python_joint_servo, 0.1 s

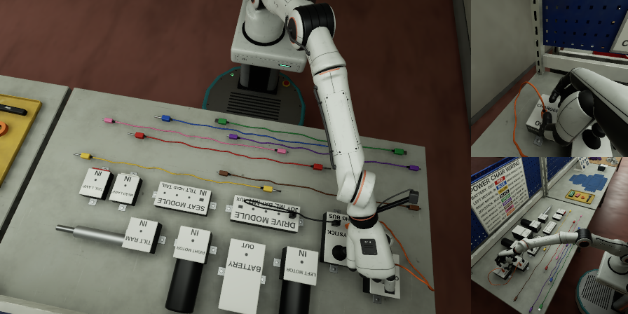R joints -24 60 49 23 25 3, 865 466 941, 3 56 -83, 100 5 7, 15, tips 25 41 154, 25 90 156, 9 63 98, -15 58 87, -31 56 79. Torso joints 505. Base. Camera 968 47 1790, -37 -6 -93, -18 98 1
arm.servo_j([-0.419, 1.050, 0.858, 0.402, 0.444, 0.045])
arm.gripper.move(0.015)
arm.move_thumb(0.025, 0.041, 0.154)
arm.move_index(0.025, 0.090, 0.156)
arm.move_middle(0.009, 0.063, 0.098)
arm.move_ring(-0.015, 0.058, 0.087)
arm.move_little(-0.031, 0.056, 0.079)
torso.move(0.505)
base.move(0.000, 0.000, 0.000)

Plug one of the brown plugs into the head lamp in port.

arm.servo_j([-0.395, 0.961, 0.898, 0.325, 0.520, 0.056])
arm.gripper.move(0.013)
arm.move_thumb(0.025, 0.042, 0.154)
arm.move_index(0.025, 0.091, 0.156)
arm.move_middle(0.009, 0.062, 0.104)
arm.move_ring(-0.015, 0.058, 0.091)
arm.move_little(-0.030, 0.056, 0.081)
